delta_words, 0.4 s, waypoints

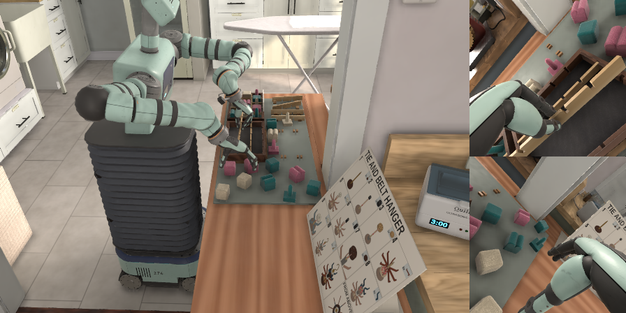R -9 705 969, 0 100 0, 100 0 -8, 81, tips 13 -10 103, 18 89 104, 3 90 105. L 5 761 1304, -22 97 0, -97 -22 4, 0, tips 13 -31 105, 19 -43 106, 3 -44 106. Base. Camera 849, -1 57 82, 100 3 0

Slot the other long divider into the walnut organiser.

R right 0 tipaway 0 L left 8 down 18 tipleft 2 close 1t501490497i499506498m500504498 B500500500
